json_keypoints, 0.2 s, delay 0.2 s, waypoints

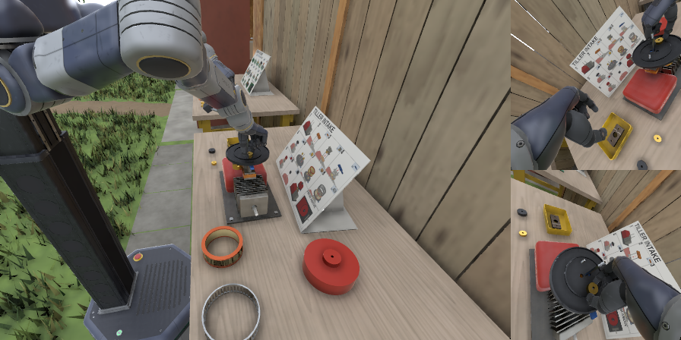R 503 -25 220, 0 0 -100, 67 74 0, 9, tips 15 30 124, 16 65 125, 6 43 72, -10 40 65, -21 39 59. L 459 311 322, 0 0 -100, -91 41 0, 22, tips 15 -21 124, 16 -72 125, 6 -43 74, -10 -40 66, -21 -40 59. Base. Camera 380 -688 606, 18 81 -56, 98 -20 1
{"right": {"points": [502.6, -25.2, 340.3, 492.8, -36.2, 220.3, 512.3, -14.7, 220.3], "thumb": [15.4, 30.1, 123.8], "index": [15.7, 65.2, 125.1], "middle": [6.3, 43.2, 72.3], "ring": [-9.6, 40.4, 64.6], "little": [-21.4, 39.3, 58.5]}, "left": {"points": [459.0, 311.2, 441.9, 439.7, 319.9, 321.9, 477.9, 302.5, 321.9], "thumb": [15.3, -20.9, 124.5], "index": [15.6, -72.5, 125.4], "middle": [6.3, -43.2, 74.3], "ring": [-9.9, -39.7, 66.0], "little": [-21.2, -39.6, 59.3]}, "base": [0.0, 0.0, 0.000]}

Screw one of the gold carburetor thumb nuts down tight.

{"right": {"points": [502.6, -25.3, 341.0, 492.4, -28.9, 221.1, 511.2, -22.1, 220.9], "thumb": [17.2, 42.4, 120.3], "index": [17.4, 51.7, 120.9], "middle": [6.4, 43.2, 68.2], "ring": [-9.6, 40.0, 60.5], "little": [-20.8, 39.2, 54.9]}, "left": {"points": [458.9, 311.4, 442.1, 439.7, 320.1, 322.1, 477.6, 302.9, 322.1], "thumb": [15.4, -20.9, 124.5], "index": [15.5, -72.7, 125.5], "middle": [6.4, -43.4, 73.9], "ring": [-10.1, -40.0, 66.3], "little": [-20.9, -39.6, 59.3]}, "base": [0.0, -0.1, 0.000]}
